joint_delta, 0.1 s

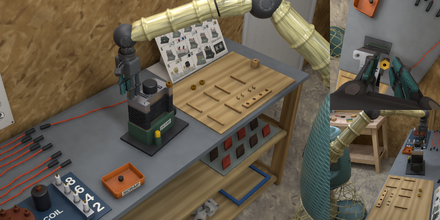R joints 135 -8 30 65 -16 -72 134, 858 104 241, 0 0 -100, 98 -21 0, 34. Torso joints 503. Camera 92 1217 1197, 38 -69 -62, -88 -48 -1

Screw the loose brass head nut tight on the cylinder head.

R481530557501431488263500
